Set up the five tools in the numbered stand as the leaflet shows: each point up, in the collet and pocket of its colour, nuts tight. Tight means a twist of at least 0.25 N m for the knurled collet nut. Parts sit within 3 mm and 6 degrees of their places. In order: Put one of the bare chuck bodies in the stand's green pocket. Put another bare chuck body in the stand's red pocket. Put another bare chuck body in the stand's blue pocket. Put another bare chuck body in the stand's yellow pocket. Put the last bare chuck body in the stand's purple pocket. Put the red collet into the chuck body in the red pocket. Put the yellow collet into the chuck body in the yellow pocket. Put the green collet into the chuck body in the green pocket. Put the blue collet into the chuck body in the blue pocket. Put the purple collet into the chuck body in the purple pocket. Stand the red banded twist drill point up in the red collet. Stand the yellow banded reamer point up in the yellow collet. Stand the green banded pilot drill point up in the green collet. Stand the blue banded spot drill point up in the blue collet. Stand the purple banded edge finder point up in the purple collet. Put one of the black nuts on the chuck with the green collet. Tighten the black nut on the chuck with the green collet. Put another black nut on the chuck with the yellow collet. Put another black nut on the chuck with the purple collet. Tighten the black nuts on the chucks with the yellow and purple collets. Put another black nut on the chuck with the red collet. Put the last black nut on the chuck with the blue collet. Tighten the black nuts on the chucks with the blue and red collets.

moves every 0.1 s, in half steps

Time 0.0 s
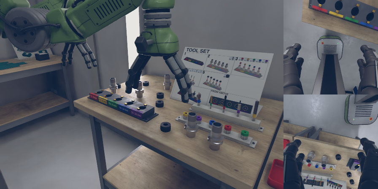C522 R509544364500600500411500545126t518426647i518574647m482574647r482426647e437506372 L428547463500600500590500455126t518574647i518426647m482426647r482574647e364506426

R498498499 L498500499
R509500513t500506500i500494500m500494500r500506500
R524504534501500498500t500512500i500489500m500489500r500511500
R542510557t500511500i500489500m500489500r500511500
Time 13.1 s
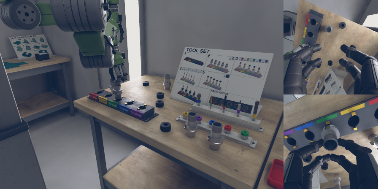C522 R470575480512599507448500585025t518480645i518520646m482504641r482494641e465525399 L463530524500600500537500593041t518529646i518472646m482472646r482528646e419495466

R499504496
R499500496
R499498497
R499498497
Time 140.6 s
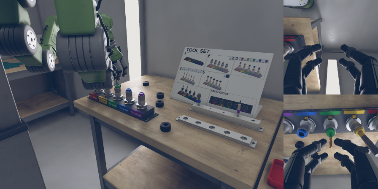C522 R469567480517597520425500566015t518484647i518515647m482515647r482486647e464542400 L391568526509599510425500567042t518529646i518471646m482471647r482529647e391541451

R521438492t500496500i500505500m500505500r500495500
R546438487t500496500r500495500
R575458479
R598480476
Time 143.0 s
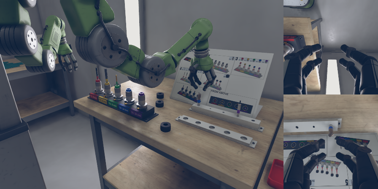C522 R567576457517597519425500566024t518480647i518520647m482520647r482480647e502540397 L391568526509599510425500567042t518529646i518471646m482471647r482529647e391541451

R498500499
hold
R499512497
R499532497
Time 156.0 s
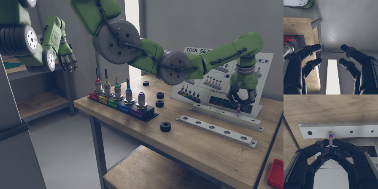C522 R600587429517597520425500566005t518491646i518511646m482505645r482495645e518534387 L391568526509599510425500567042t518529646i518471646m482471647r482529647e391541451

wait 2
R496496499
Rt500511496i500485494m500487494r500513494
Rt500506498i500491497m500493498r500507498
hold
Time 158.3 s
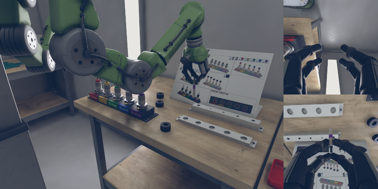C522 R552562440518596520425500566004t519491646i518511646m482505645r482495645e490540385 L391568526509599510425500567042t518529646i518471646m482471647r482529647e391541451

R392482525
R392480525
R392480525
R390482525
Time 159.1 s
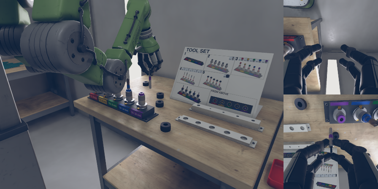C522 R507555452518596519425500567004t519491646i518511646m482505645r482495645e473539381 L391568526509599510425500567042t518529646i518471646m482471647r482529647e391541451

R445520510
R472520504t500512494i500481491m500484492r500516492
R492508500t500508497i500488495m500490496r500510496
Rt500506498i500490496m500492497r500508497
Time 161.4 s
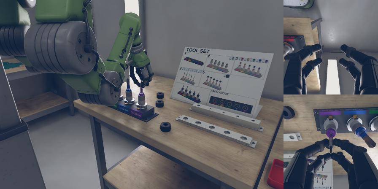C522 R500569453517597519425500566006t519490647i518511646m482506646r482494646e470546376 L391568526509599510425500567042t518529646i518471646m482471647r482529647e391541451

hold
R499498497t500503498i500495498m500496498r500504498
R499496497t500499500i500499500m500499500r500501500
Ri500501500m500501500r500499500
R501498498t500499500i500502500m500502500r500498500
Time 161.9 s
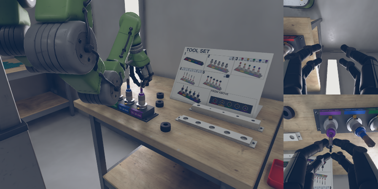C522 R500569453517597519425500566009t519488647i518513647m482507646r482493646e470546376 L391568526509599510425500567042t518529646i518471646m482471647r482529647e391541451

Rt500498500i500502500m500502500r500498500
Rt500497500i500503500m500503500r500497500
Rt500494500i500506500m500509500r500491500
Ri500505500
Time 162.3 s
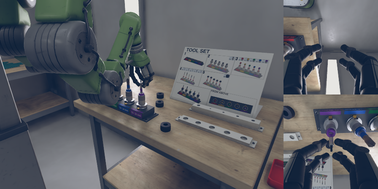C522 R500569453517597519425500566017t518484647i518517647m482513646r482487646e470546377 L391568526509599510425500567042t518529646i518471646m482471647r482529647e391541451

R501496498i500502500r500493501
R499488497m500504501
R499476496
R499464497r500499500
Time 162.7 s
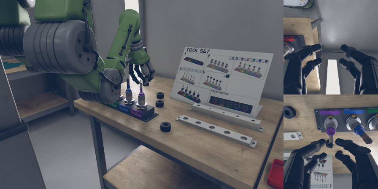C522 R500565453517597519425500566020t518482647i518518647m482518647r482483647e470544377 L391568526509599510425500567042t518529646i518471646m482471647r482529647e391541451

R502456501500496500500t500497500i500503500m500503500r500496500
R505460506497482501500t500492500i500508500m500508500r500491500
R509470511495470503500t500490500i500511500m500511500r500489500
R514482521495464503500
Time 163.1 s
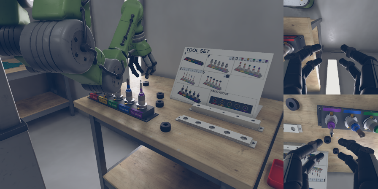C522 R501558455513597519416500554037t518473647i518526647m482526647r482474647e472538380 L391568526509599510425500567042t518529646i518471646m482471647r482529647e391541451

R516494530495464503500e515468526 Le500502500
R518506535495464503500
R520514538495462503500
R521520540495462503500
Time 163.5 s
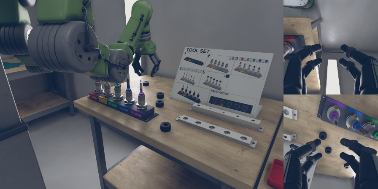C522 R505560463506598517404500529042t518471647i518529647m482529647r482471647e475533387 L391568526509599510425500567042t518529646i518471646m482471647r482529647e391541451

R524522543496464501500
R524526545497464501500
R523528547497462501500
R525528548496462499500
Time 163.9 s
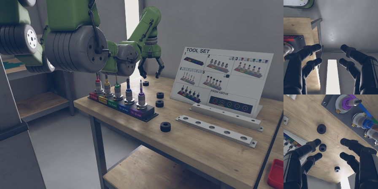C522 R510566473500599514400499503042t518471647i518529647m482529647r482471647e481531397 L391568526509599510425500567042t518529646i518471646m482471647r482529647e391541451

R525528548496464499500
R523528547496464499500
R523528547496464499500
R523528547497462497500
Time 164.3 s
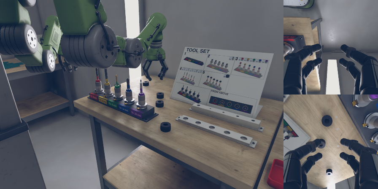C522 R515572484497600509403499476042t518471647i518529647m482529647r482471647e486528408 L391568526509599510425500567042t518529646i518471646m482471647r482529647e391541451

R522530544497462497500
R521530542497464497500
R521532540497464497500
R518534537497462495500
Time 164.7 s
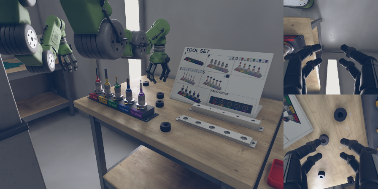C522 R520579493497600504413499451042t518471647i518529647m482529647r482471647e490523419 L391568526509599510425500567042t518529646i518471646m482471647r482529647e391541451

R517538534497462495500
R514540529497464495500
R511540524497466495500
R506536514499472496500
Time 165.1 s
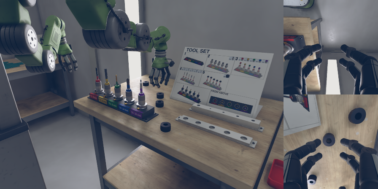C522 R523588499499600499429499430042t518471647i518529647m482529647r482471647e493518427 L391568526509599510425500567042t518529646i518471646m482471647r482529647e391541451

R505528506501480496500
R500514500
R499504497503496499500
hold
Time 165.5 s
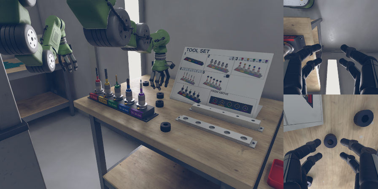C522 R523591500500600500434500425042t518471647i518529647m482529647r482471647e493518429 L391568526509599510425500567042t518529646i518471646m482471647r482529647e391541451

R501500496500500500500
R501498498
hold
R501500498
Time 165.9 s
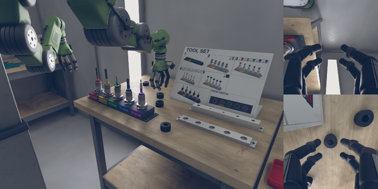C522 R523591500500600500434500425042t518471647i518529647m482529647r482471647e493517429 L391568526509599510425500567042t518529646i518471646m482471647r482529647e391541451

R501514496
R501528496
R499538497
R499542497
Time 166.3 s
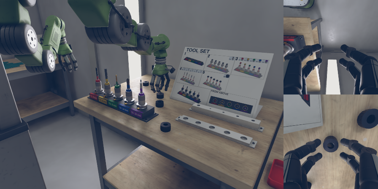C522 R523597500500600499434499425042t518471647i518529647m482529647r482471647e494518430 L391568526509599510425500567042t518529646i518471646m482471647r482529647e391541451

R499538497
R501528496t500504500i500497500m500496500r500504500
R501516496t500510500i500491500m500490500r500509500
R499508496t500513500i500488500m500487500r500512500
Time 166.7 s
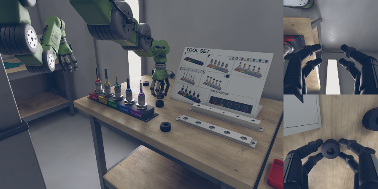C522 R523603500500600500434500425031t518478647i518524647m482524647r482476647e494518431 L391568526509599510425500567042t518529646i518471646m482471647r482529647e391541451

Rt500511500i500488500m500487500r500513500
Ri500495500m500494500r500506500
Rt500503499i500498499m500496498r500503499
Rt500509496i500488495m500486494r500512495
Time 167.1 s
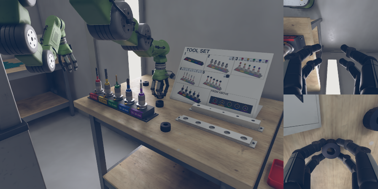C522 R523603500500600500434500425021t519483648i518519647m482520648r482481647e494518431 L391568526509599510425500567042t518529646i518471646m482471647r482529647e391541451

Rt500515493i500479491m500477490r500521491
Rt500519492i500475489m500473488r500525488
hold
Rt499517492
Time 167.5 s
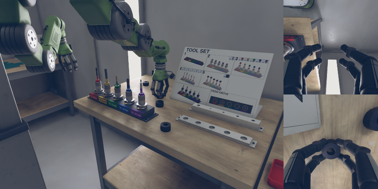C522 R523603500500600500434500425016t520485646i518517646m482518647r482483646e494518431 L391568526509599510425500567042t518529646i518471646m482471647r482529647e391541451

hold
hold
R501496496
R501494496
hold
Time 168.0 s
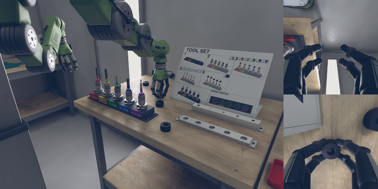C522 R523603500500600500434500425016t519485646i518517646m482518647r482483646e494518431 L391568526509599510425500567042t518529646i518471646m482471647r482529647e391541451

hold
hold
R499492496
R499486496
R499482496
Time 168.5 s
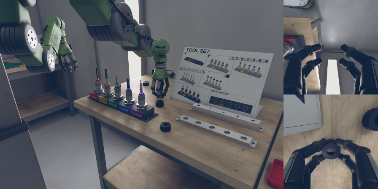C522 R523602500500600500434500425016t519485646i518517646m482518647r482483646e494518431 L391568526509599510425500567042t518529646i518471646m482471647r482529647e391541451

R497478495500498500500
R495466496500486500500
R490458493500472500500
R483456488500464500500
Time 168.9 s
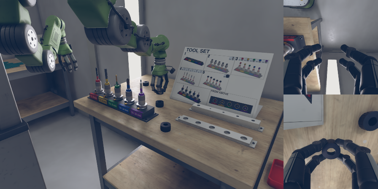C522 R522596499500600500442500419016t519485646i518517646m482518647r482483646e493519429 L391568526509599510425500567042t518529646i518471646m482471647r482529647e391541451

R473460485500460500500
R467462486500460500500
R465464485498460499500
R464466482498460499500
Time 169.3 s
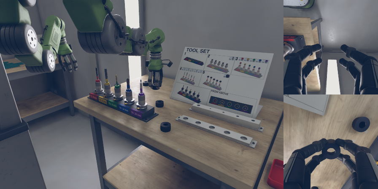C522 R516588497501600500467501405016t519485646i518517646m482518647r482483646e489521424 L391568526509599510425500567042t518529646i518471646m482471647r482529647e391541451

R460466481499460502500
R458468481499462502500
R458468481500462500500
R458470481498460499500
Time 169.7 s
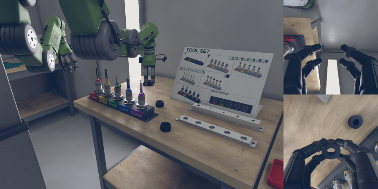C522 R507581493500600501496501400016t519485646i518517646m482518647r482483646e484522419 L391568526509599510425500567042t518529646i518471646m482471647r482529647e391541451

R458470481497460501500i501476490m501474489r501523490
R456470480497462501500i501476489m501474488r501523490
R456470480500462500500i501476489m501474488r501523490
R456470480500460500500t498516493i501476490m501474489r501523490
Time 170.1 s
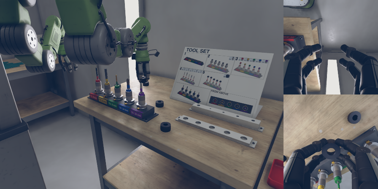C522 R498575490501600500524500403016t519485646i518517646m482518647r482483646e479521415 L391568526509599510425500567042t518529646i518471646m482471647r482529647e391541451

R458468481499460502500i501476490m501474489r501523490
R458468481497462501500i501476489m501474488r501523489
R458470481498462499500i501476489m501474488r501523490
R456470480500460500500i501476489m501474488r501523490
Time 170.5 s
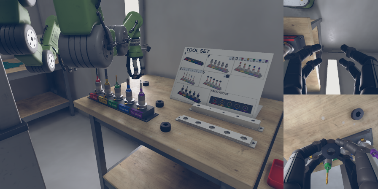C522 R489569486500600500551500414016t519485646i518517646m482518647r482483646e475518411 L391568526509599510425500567042t518529646i518471646m482471647r482529647e391541451

R458470481499460502500i501476489m501474488r501523490
R456468480497462501500i501476489m501474488r501523490
R458470481498462499500i501476489m501474488r501523490
R458470481500460500500i501476489m501474488r501523490
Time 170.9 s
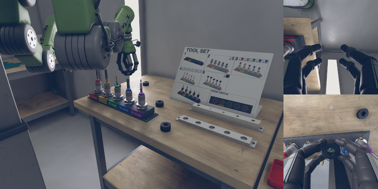C522 R480562483500600500574500432016t519485646i518517646m482518647r482483646e471515407 L391568526509599510425500567042t518529646i518471646m482471647r482529647e391541451

R458470481500460500500i501476489m501474488r502523490e485494489
R460474481499462502500i502476489m502474488r502523490e485504493
R462480482499462502500i502476489m502474488r502523490e487506494
R467486486500462500500i502476489m502474488r502523490
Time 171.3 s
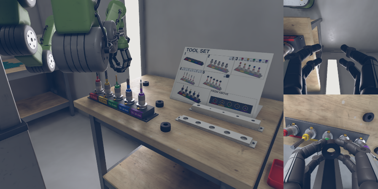C522 R471557479500600500590500456016t519485646i518517646m482518647r482483646e468515404 L391568526509599510425500567042t518529646i518471646m482471647r482529647e391541451

R471494487498462499500i502476489m502474488r502523490
R480506490498468499500i502476489m502474488r502523490e494506498
R490510493499476502500i502476489m502474488r502523490e498514499
R497508495499488502500i502476489m502474488r502523490
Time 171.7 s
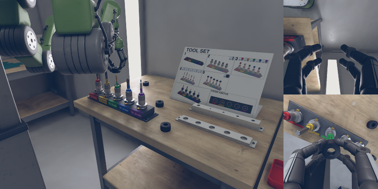C522 R467558478500600500598500479016t519485646i518517646m482518647r482483646e467516403 L391568526509599510425500567042t518529646i518471646m482471647r482529647e391541451

Ri502476489m502474488r502523490
Ri502476489m502474488r502523490
Ri502476489m502474488r502523490
Ri502476489m502474488r502523490
Ri502476489m502474488r502523490
R499500497i502476489m502474488r502523490
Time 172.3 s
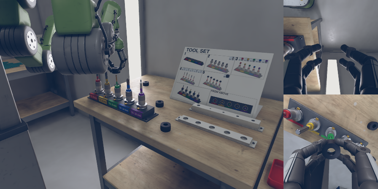C522 R467558478500600500598500480016t519485646i518517646m482518647r482483646e467516403 L391568526509599510425500567042t518529646i518471646m482471647r482529647e391541451

Ri502476489m502474488r502523490
R501500498i502476489m502474488r502523490
Ri502476489m502474488r502523490
Ri502476489m502474488r502523490
Ri502476489m502474488r502523490
R499502496i502476489m502474488r502523490
